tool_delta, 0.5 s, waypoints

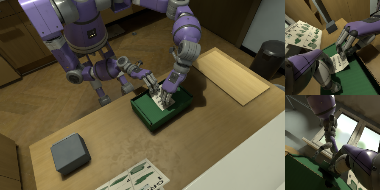R 8 618 501, 54 56 -63, 37 -83 -42, 0, tips 16 43 124, 21 53 125, 4 53 124, -12 47 121. L 72 629 472, 8 99 7, 69 -11 71, 67, tips 15 -6 124, 19 -88 125, 4 -87 125, -12 -88 122. Base. Camera 722, -7 79 60, 100 9 0

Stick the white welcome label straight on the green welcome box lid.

R500500501499500500500t500499500i500501500m500501500r500501500 L504501507498501502501t500500500i504500500m501497501r500499500 B500499500
